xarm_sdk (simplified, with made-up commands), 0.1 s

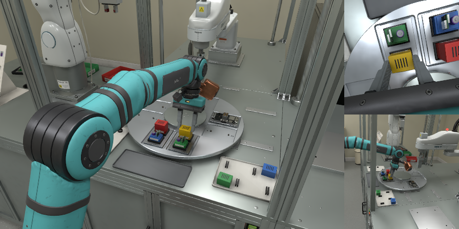R 741 -358 86, -23 9 -97, 37 93 0, 43. Base. Camera -47 -308 647, 84 0 -54, 0 -100 0
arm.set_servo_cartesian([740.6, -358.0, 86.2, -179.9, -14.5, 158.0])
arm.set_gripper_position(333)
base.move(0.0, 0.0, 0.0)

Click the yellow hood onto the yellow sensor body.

arm.set_servo_cartesian([740.7, -358.0, 84.4, -179.9, -14.6, 158.0])
arm.set_gripper_position(449)
